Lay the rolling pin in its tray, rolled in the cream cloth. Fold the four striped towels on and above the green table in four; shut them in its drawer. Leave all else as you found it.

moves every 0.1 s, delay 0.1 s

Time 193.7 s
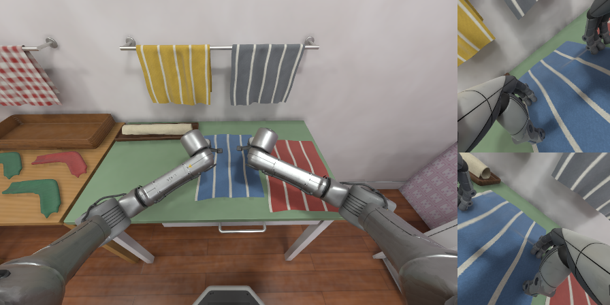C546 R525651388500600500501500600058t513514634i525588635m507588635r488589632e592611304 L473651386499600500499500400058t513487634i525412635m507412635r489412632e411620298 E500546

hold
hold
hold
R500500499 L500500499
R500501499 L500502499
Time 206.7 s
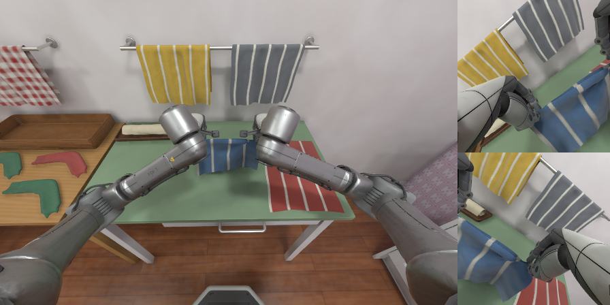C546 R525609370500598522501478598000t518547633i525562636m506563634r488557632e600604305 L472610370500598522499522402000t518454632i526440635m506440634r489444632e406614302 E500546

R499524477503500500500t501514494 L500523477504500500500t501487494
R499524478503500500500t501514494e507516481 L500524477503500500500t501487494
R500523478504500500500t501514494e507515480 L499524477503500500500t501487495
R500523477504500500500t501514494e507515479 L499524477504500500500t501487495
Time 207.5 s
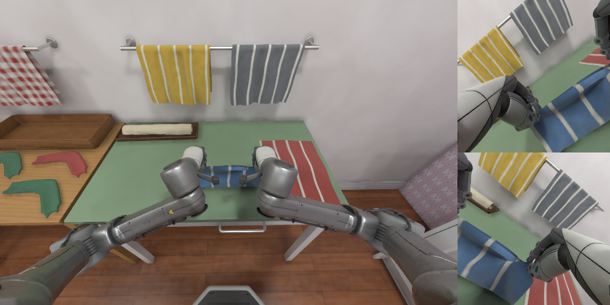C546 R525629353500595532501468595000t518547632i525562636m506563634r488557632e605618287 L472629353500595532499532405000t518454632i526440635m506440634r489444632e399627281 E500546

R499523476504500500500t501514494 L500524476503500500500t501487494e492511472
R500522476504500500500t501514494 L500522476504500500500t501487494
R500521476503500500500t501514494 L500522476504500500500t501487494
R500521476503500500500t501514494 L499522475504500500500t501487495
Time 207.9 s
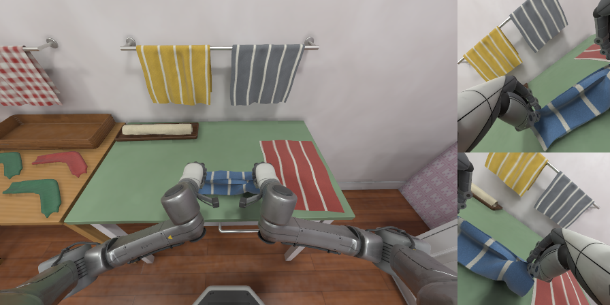C546 R525638344500593537501463593000t518547632i525562636m506563634r488557632e607624277 L472638344500593537499537407000t518454632i526440635m506440634r489444632e396632269 E500546

R499521475504500500500t501514494e504509477 L499521475504500500500t501487495
R500520475504500500500t501514494e505507478 L499519475503500500500t501487495
R500517476503500500500t501514494e504506480 L500516476502500500500t501487495
R500513479t501514494 L500513479502500500500t501487495
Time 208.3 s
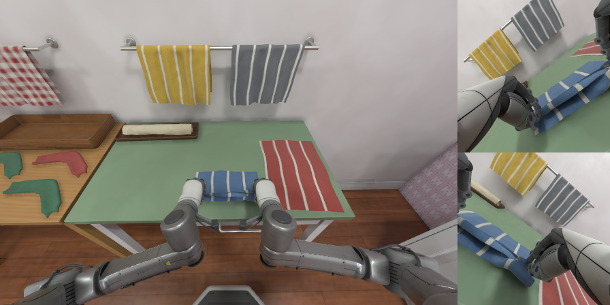C546 R525646334500591542501458591000t518547632i525562636m506563634r488557632e608627268 L472646335500591542499542409000t518454632i526440635m506440634r489444632e394635257 E500546

R500508484t501514494 L500509484t501487495
R500505489500500500500t501514494 L500506489t501487494
Rt501514494 Lt501487494
R500501498t501514494 L500500498t501487494
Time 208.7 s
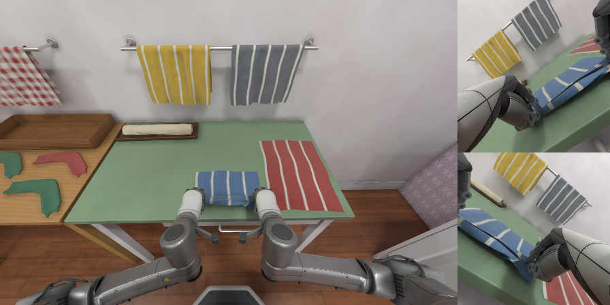C546 R525649330500591543501457591000t518547632i525562636m506563634r488557632e609629264 L472649330500590543499543410000t518454632i526440635m506440634r489444632e393635252 E500546

Rt501514494 Lt501487495
Rt501514494 Lt501487495
Rt501513495i498487496 Lt501488496r500499500
Rt499504498i499494497m500500499r500505500 Lt499496498i498503498m500499499r500494500
Rt498490501i499504499m500506501r500512500 Lt498509501i499494500m500492501r500488500
Rt497483501i500510499m500509501r500510499 Lt497517502i499489500m500488501r500484500
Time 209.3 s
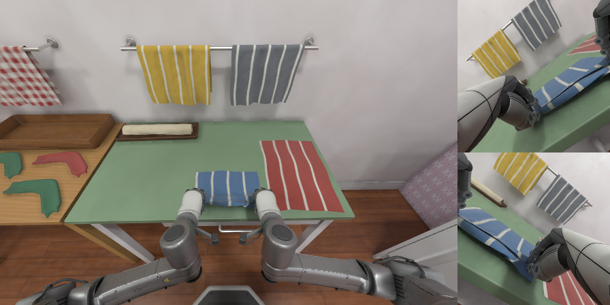C546 R525649330500591542501458591001t518546632i525562635m506564634r488562632e609629264 L472649330500590543499543410000t518455632i525438634m506438634r489439632e393635252 E500546

Rt497481502i500511500m500508501r500509500 Lt497518502i500488501r500489500
Rt498489501r500506500 Lt498510501i500493501
Ri500502500
hold
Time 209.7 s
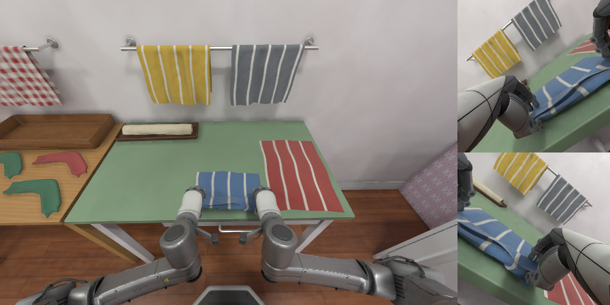C546 R525649330500591542501458591027t515529634i525573635m506572635r488572631e609629264 L472649330500590543499543410027t515471634i525427636m506428635r489428632e393635252 E500546

hold
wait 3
R500499496r500501500 L500499497r500499500e497498502
R500499493t500499500i500502500m500502500r500502500 L500499493t500501500i500499500m500498500r500498500e498499500
R501499489 L500499489
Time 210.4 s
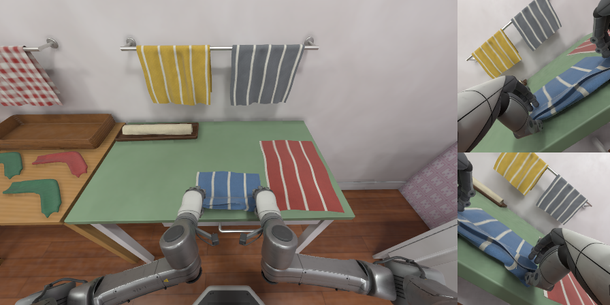C546 R525649329500591542501458591028t515529634i525573635m506573635r488573631e609629263 L472649329500590543499543410028t515471634i525427636m506427635r489427632e392635252 E500546

R501498486t500498500r500502500 L501499486
R501497483500500499500m500501500 L501498483t500502500i500498500m500499500r500499500
R500497480e500502492 L501497481499500499500r500499500
R499496480e500502493 L500494480
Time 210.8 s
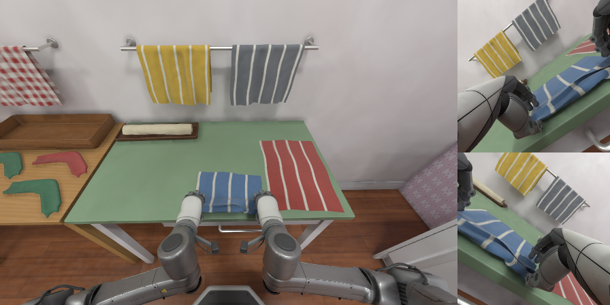C546 R525648322500591542500458591031t515527634i525574635m506574635r488575631e609630259 L472648323500591542499542409031t515473634i525425636m506426635r489425632e393636248 E500546

R500493481 L499493481
R500490485499500500500 L499490485499500500500
R500487488498500500500 L500488489498500500500
R500486493497500500500 L501486492497500501500e506503505
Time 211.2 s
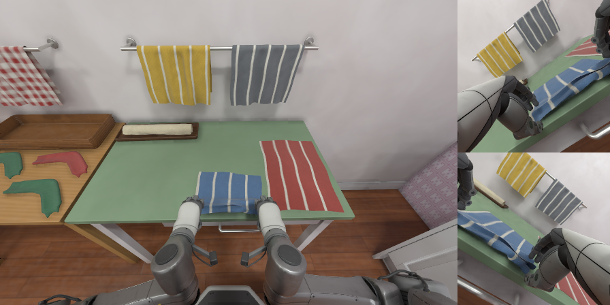C546 R525645316500591541500459591031t515527634i525574635m506575635r488575631e608631257 L472645317501591541500541409032t515473634i525425636m506425635r489425632e393637245 E500546

R500485495497500500500 L501485494497500501500e507503508
R500486497497500500500 L500486497498500500500e506503508
R500490498 L500489498498500500500e505502506
R500494499 Le503501504
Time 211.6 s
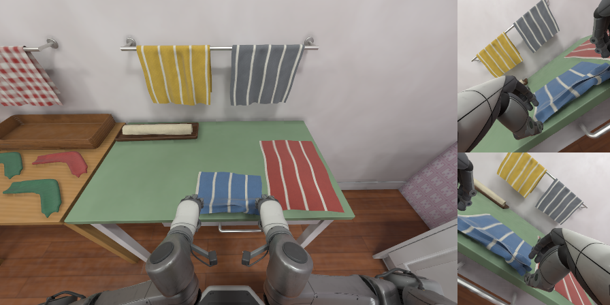C546 R525640315500593538500462593031t515527634i525574635m506575635r488575631e607632258 L472640315501593538499538407032t515473634i525425636m506425635r489425632e395638247 E500546

R499497499 L500497499
hold
hold
B499500500
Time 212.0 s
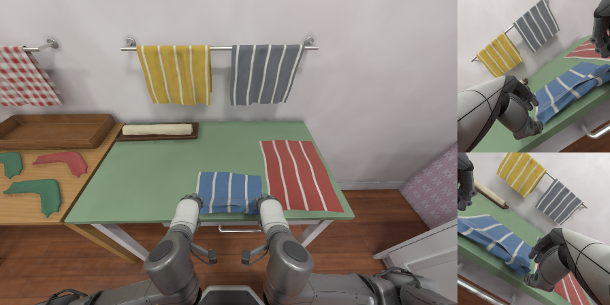C546 R525639315500593538500462593031t515527634i525574635m506575635r488575631e606632259 L472639315500593537499537407032t515473634i525425636m506425635r489425632e396638248 E500546

B492500500
B479500499
B464500499
B451500499
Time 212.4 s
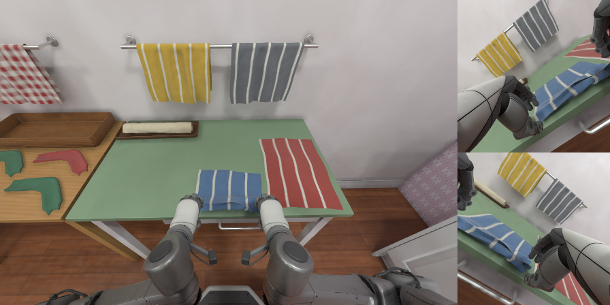C546 R525640314500593537500463593031t515527634i525574635m506575635r488575631e606632256 L472639314500593537499537407032t515473634i525425636m506425635r489425632e396637245 E500546

B442500499
B437500498
B438500498
B443500498
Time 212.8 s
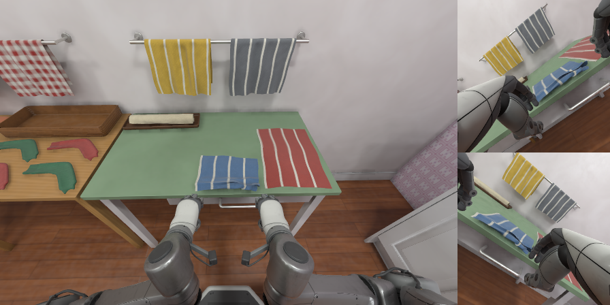C545 R525639315500593538500462593031t515527634i525574635m506575635r488575631e606632259 L472639315500593537499537407032t515473634i525425636m506425635r489425632e396638248 E500546

B453500499
B465500499
B481500500
hold
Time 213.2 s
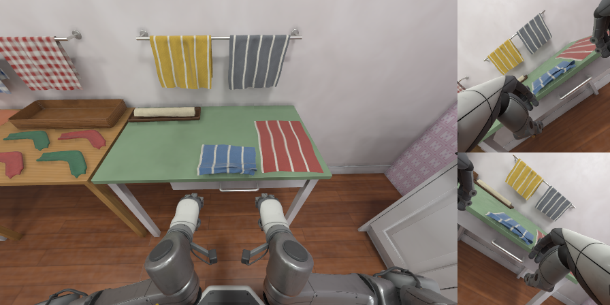C545 R525639316500592538500462592031t515527634i525574635m506575635r488575631e606632261 L472639316500593538499538407032t515473634i525425636m506425635r489425632e396638249 E500546

hold
hold
hold
hold
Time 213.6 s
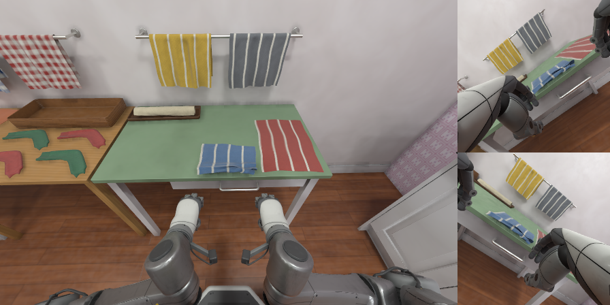C546 R525639315500593538500462593031t515527634i525574635m506575635r488575631e606632258 L472639315500593537499537407032t515473634i525425636m506425635r489425632e396638247 E500546

R498501499503500500500
R496505502505500500500t500499500i500501500
R494510504508500500500
R492513505511500500500m500501500r500501500
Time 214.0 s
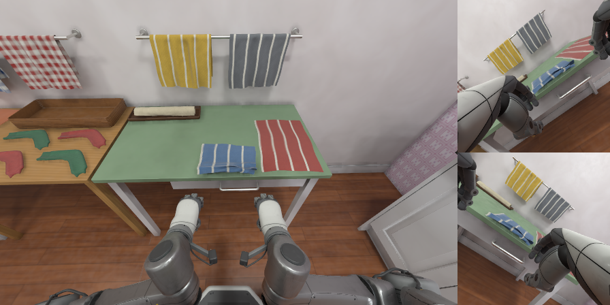C546 R524641316500590543501457590032t515527634i525575635m506575635r488575631e606632258 L472639315500593537499537407032t515473634i525425636m506425635r489425632e396638247 E500546

R490516507514500500500
R489519510516500500500e499501500
R489521513516499500500e497501504
R489522515516499500500t500499500i500501500e495502506
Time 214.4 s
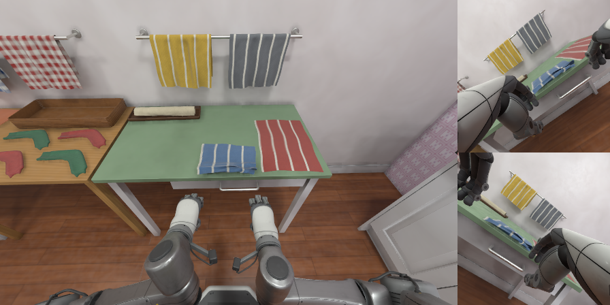C546 R519648321501579561500439579033t515526634i525575635m506576635r488576631e605633257 L472639315500593537499537407032t515473634i525425636m506425635r489425632e396638248 E500546

R489523516516499501500e491503507
R488523517516499501500e488503510
R489524519516499500500e485504512
R490524521515500500500e481505514
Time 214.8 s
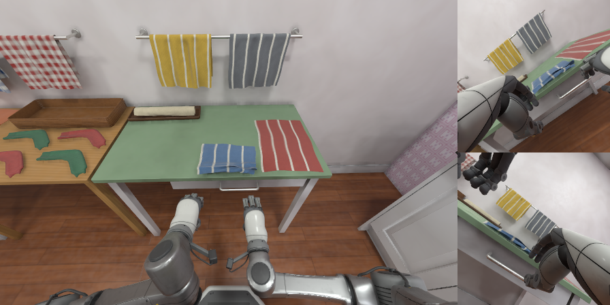C546 R515658329500563578500422563034t514526634i525576635m506576635r488576631e600635261 L472639315500593537499537407032t515473634i525425636m506425635r489425632e396638248 E500546

R490526524514500500500e478505516
R490526527514500500500e475505518
R491524527513500500500
R492521524511500500500
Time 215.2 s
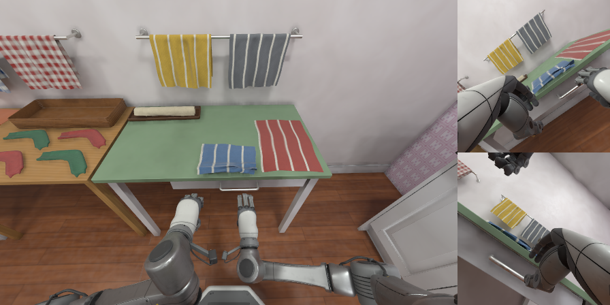C546 R511668340500545589500411545034t514525634i525576635m506576635r488576631e590637267 L472639315500593537499537407032t515473634i525425636m506425635r489425632e396638247 E500546

R495516519508500500500
R497511513505500500500
R499506507
hold
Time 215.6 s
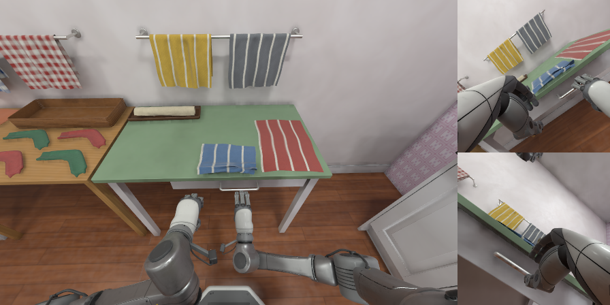C546 R509673347500537593500407537034t514525634i525576635m506576635r488576631e583638270 L472639315500593537499537407032t515473634i525425636m506425635r489425632e396638247 E500546

hold
hold
R500500501
R500501504
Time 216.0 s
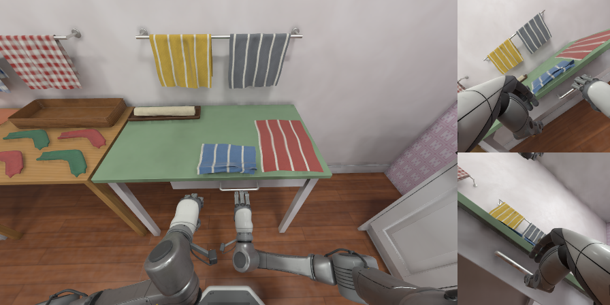C546 R509673347500538593500407538034t514525634i525576635m506576635r488576631e583638271 L472639315500593537499537407032t515473634i525425636m506425635r489425632e396638247 E500546

R500501508
R500502512
R500502514
R500503516
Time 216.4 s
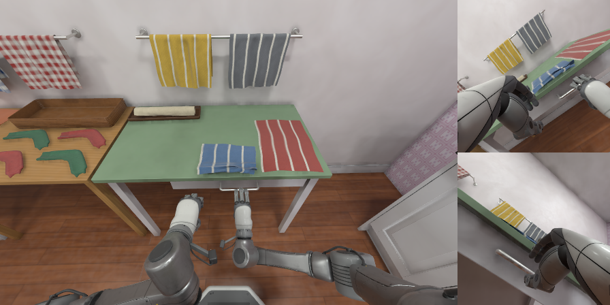C546 R509674352500537593500407537034t514525634i525576635m506576635r488576631e581638273 L472639315500593537499537407032t515473634i525425636m506425635r489425632e396638247 E500546

R500503516500499500500
R500503516
R500502515
R500502513
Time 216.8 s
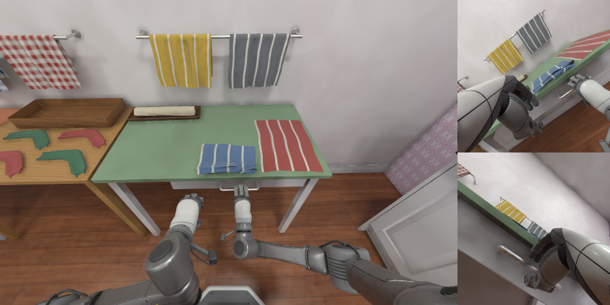C546 R509675359500537593500407537034t514525634i525576635m506576635r488576631e579637276 L472639315500593537499537407032t515473634i525425636m506425635r489425632e396638247 E500546

R501502510
R500501506
R500500503
hold
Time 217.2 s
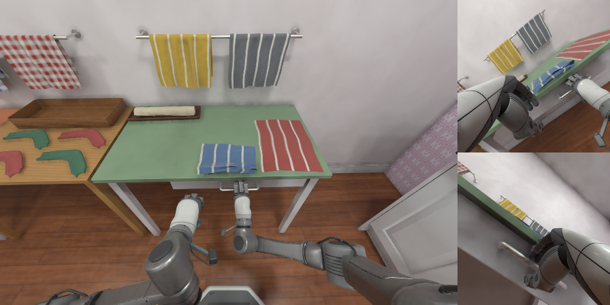C546 R509676362500537593500407537034t514525634i525576635m506576635r488576631e578636278 L472639315500593537499537407032t515473634i525425636m506425635r489425632e396638247 E500546

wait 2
Rt500503500i500498500m500496500r500496500
Rt501504500i500496500m500495500r500495500
Rm500495500r500495500
Rt501504500i500496500m500495500r500495500
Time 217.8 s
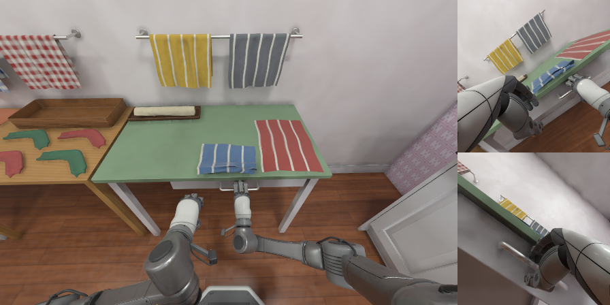C546 R509676362500538593500407538028t515528634i525573635m506572635r488572631e578636278 L472639315500593537499537407032t515473634i525425636m506425635r489425632e396638247 E500546

Ri500496500m500495500r500495500
Rt500503500i500496500m500495500r500495500
Rt500503500i500496500m500495500r500495500
Rt500503500i500496500m500495500r500495500
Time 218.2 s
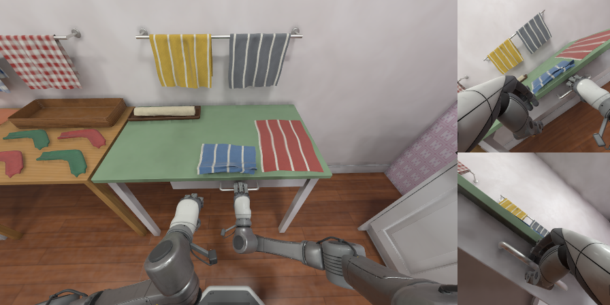C546 R509676362500538593500407538019t515532634i525569635m506566636r488566631e578636278 L472639315500593537499537407032t515473634i525425636m506425635r489425632e396638247 E500546

Rt501503500i500496500m500495500r500495500
Rt501504500i500496500m500495499r500494500
Ri500496500m500495499r500494500
Rt501504500i500496500m500495500r500495500
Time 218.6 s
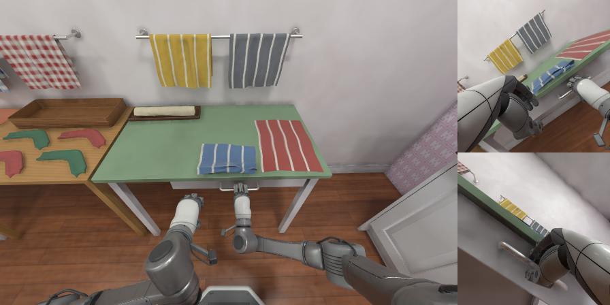C546 R509676362500538593500407538009t516536634i525564635m506559635r488560632e578636278 L472639315500593537499537407032t515473634i525425636m506425635r489425632e396638247 E500546

Rt501504500i500495500r500499499
Ri500495500
Ri500495500
Rt500505499i499498499m500498499r500499499
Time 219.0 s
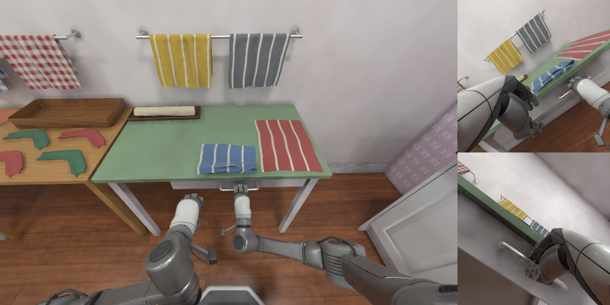C546 R509676362500538593499407538001t517539634i525558635m506556635r488559632e578636278 L472639315500593537499537407032t515473634i525425636m506425635r489425632e396638247 E500546

Rt502518493i498492496m500494497r500497499
Rt503530486i497485492m500491495r501495498
Rt504533484i497484492m499491495r501494498
Rt503531485
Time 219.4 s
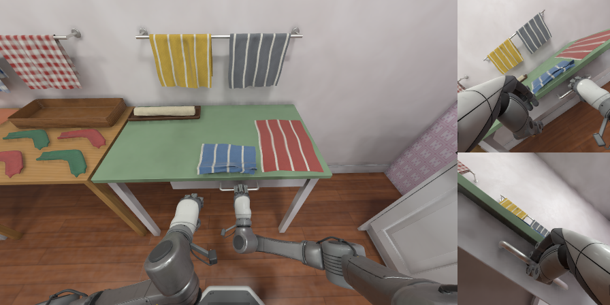C546 R509677362500538593499407538000t517543633i525555634m507553634r489558631e577636277 L472639315500593537499537407032t515473634i525425636m506425635r489425632e396638247 E500546

Rt503530485m499492496r500495498
Rt503530485r500495498
Rt503530485i495485493
Rt503530485
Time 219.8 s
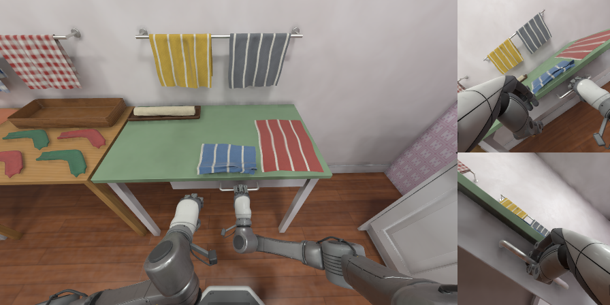C546 R509677362500538593499407538000t518544633i527554634m506552634r489557631e577636277 L472639315500593537499537407032t515473634i525425636m506425635r489425632e396638247 E500546

Rt503530485r500495498
R499497495t503530485i494486493
R499497492t503530485r500495498
R499497488t503530485
R499496482t503530485i494485493r500494497
R499496478t503530485
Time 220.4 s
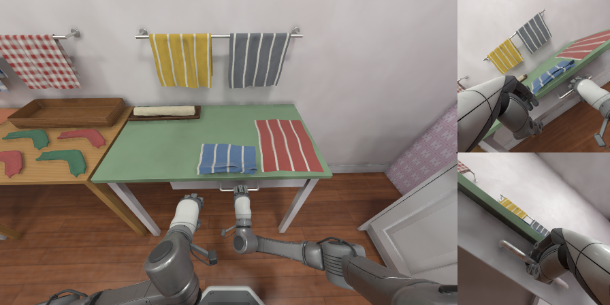C546 R509677360500538593500407538000t518544633i527554634m506552634r489557631e578637276 L472639314500593537499537407032t515473634i525425636m506425635r489425632e396638246 E500546

R499496475t503530485e506502492
R499497473t503530485
R499497473t503530484
R498496473t503530485i492485492
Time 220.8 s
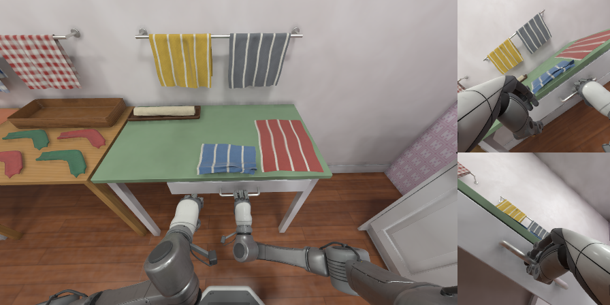C546 R509677353500538593500407538000t518544633i529554634m506551634r489557631e580638272 L472639314500593537499537407032t515473634i525425636m506425635r489425632e396638246 E500546

R498496473500500500500t503530485
R498496472t503530485 L500499499
R499496472t503531485
R499496472t503531485
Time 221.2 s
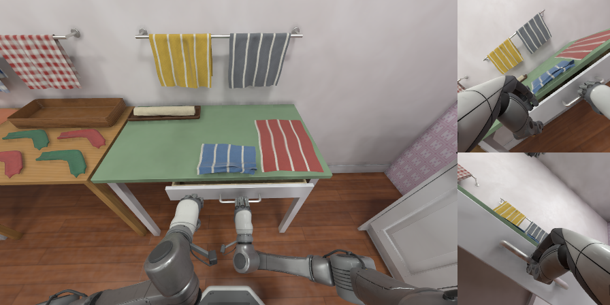C546 R509677344500538592500408538000t518544633i521555634m506551634r489557631e582639267 L472639314500593537499537407032t515473634i525425636m506425635r489425632e396638246 E500546

R498496473t503531485
R498496473t503531484
R498496473t503531484
R498496473t502530485
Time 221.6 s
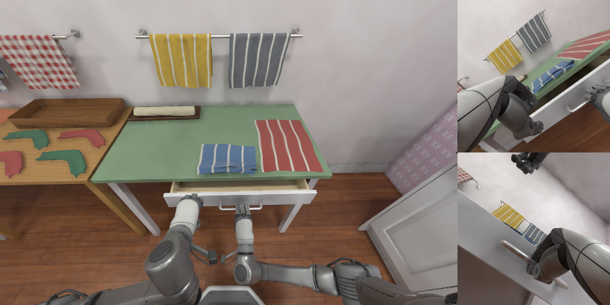C546 R509677336500538592499408538000t518544633i521555634m506551634r489557631e584640263 L472639315500593537499537407032t515473634i525425636m506425635r489425632e396638247 E500546

R497496473t502530485e501503490
R497496472t502530485e501503490
R497495472t502530485
R497495472t502530485r500493497
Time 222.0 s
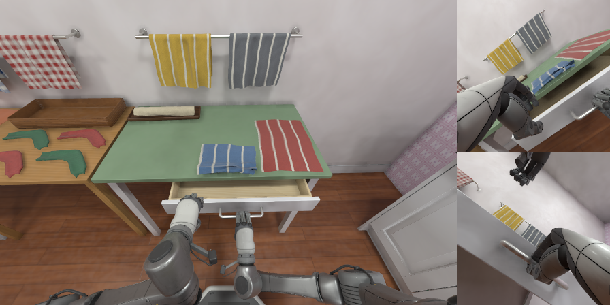C546 R509677327500538592499408538000t518544633i521555634m506551634r489557631e585641259 L472639315500593537499537407032t515473634i525425636m506425635r489425632e396638247 E500546

R497495472t501530485
R497495474501501501500t501530485
R496495476t501531485
R496495479t504532484i500483492m499492496r500496498
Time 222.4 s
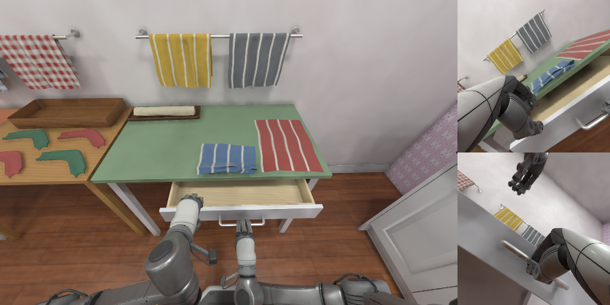C546 R510677319500538593500407538000t518544633i521555634m506551634r489557631e586642255 L472639315500593537499537407032t515473634i525425636m506425635r489425632e396638247 E500546

R496495482t504532484
R496495486t504532484
Rt504532484i498484492m500492495
Rt504532484
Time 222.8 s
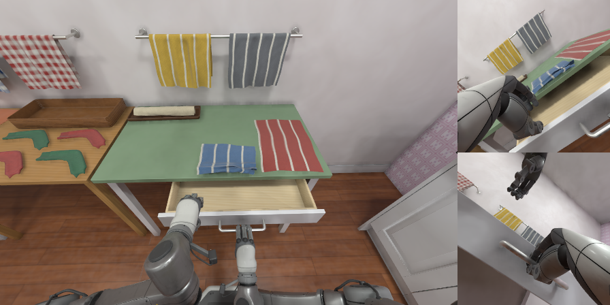C546 R510677315500538593500407538000t517544633i524554634m505551634r489557631e586642253 L472639315500593537499537407032t515473634i525425636m506425635r489425632e396638247 E500546

Rt504532484
Rt504532484
R497495492t504532484
R497495490t504532484
R497495488t504532484
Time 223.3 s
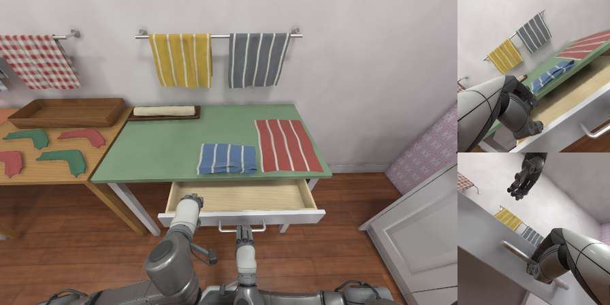C546 R510677315500538593500407538000t517544633i521554634m504551634r488557631e586642252 L472639315500593537499537407032t515473634i525425636m506425635r489425632e396638247 E500546

R497495487t504532484
R497495487t504532484
R497495487t504532484
R497495487t504532484
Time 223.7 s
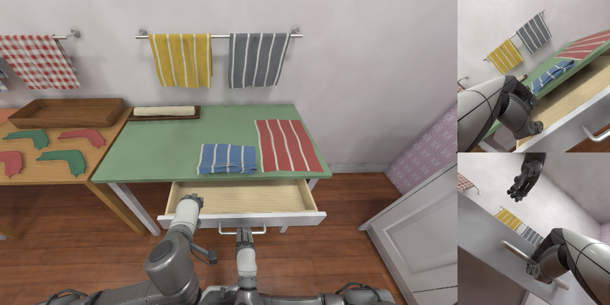C546 R510677312500538593500407538000t517544633i521554634m504551634r488557631e586642251 L472639315500593537499537407032t515473634i525425636m506425635r489425632e396638247 E500546

R497496487t504532484
R497496487t504532484
R497495487t504532484
R497495487t504532484
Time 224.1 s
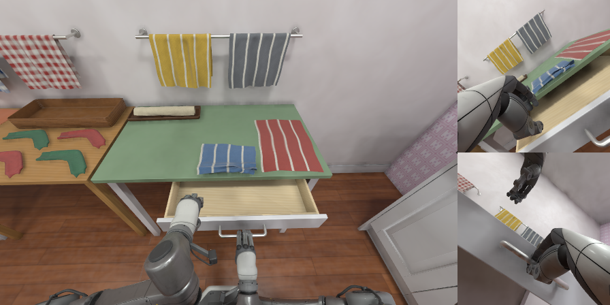C546 R510677310500538593500407538000t518544633i521554634m504551634r488557631e586643250 L472639315500593537499537407032t515473634i525425636m506425635r489425632e396638247 E500546

R497496487t504532484
R498496487t504532484
R498495487t504532484
R498495488t504532484
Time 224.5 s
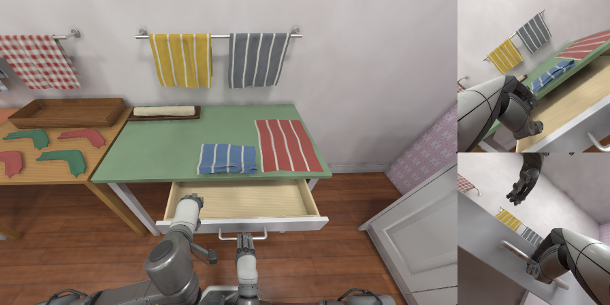C546 R510677307500538593500407538000t518544633i521554634m504551634r488557631e587643248 L472639315500593537499537407032t515473634i525425636m506425635r489425632e396638247 E500546

R498496488t504532484
R498496487t504532484
R498496487t504532484
R498496487t504532484e500500498
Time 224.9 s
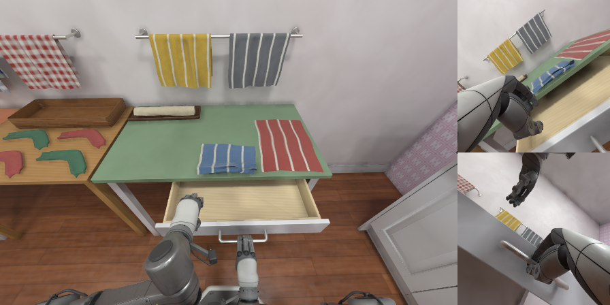C546 R510677305500538593500407538000t518544633i521554634m504551634r488557631e587643247 L472639315500593537499537407032t515473634i525425636m506425635r489425632e396638247 E500546

R498496487t504532484
R498496487t504532484
R498496487t504532484
R498496487t504532484
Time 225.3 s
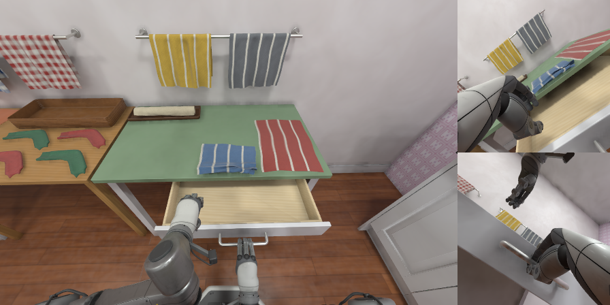C546 R510677302500538593500407538000t518544633i521554634m504551634r488557631e587643246 L472639315500593537499537407032t515473634i525425636m506425635r489425632e396638247 E500546

R498496487t504532484
R498496488t504532484
R498496488t504532484
R498496487t504532484
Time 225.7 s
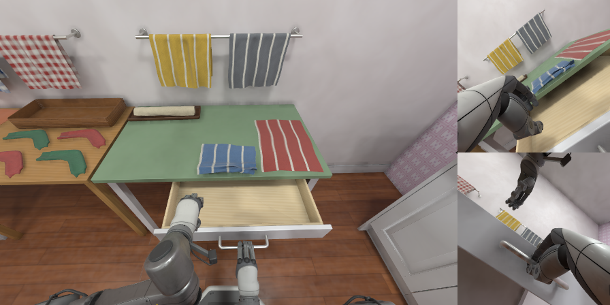C546 R510677300500538593500407538000t518544633i521554634m504551634r488557631e587643245 L472639315500593537499537407032t515473634i525425636m506425635r489425632e396638247 E500546

R499496487t504532484
R499496487t504532484
R499496487t504532484
R499496487t504532484
